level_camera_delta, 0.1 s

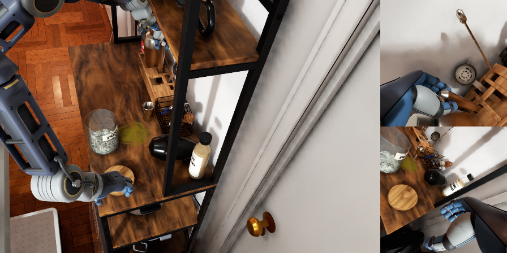R -108 755 370, 0 100 -1, 78 0 63, 53, tips 12 7 105, 18 72 105, 4 72 105, -11 73 103. L -10 725 953, 0 100 0, -94 0 -33, 16, tips 12 -23 105, 18 -53 106, 3 -50 105, -10 -44 102. Camera 916, 10 77 63, 99 -12 0

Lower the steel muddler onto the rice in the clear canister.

R500500500t500500500i500501500r500500500 L501494501500500500486t502486497i499510497m500502499r500500500
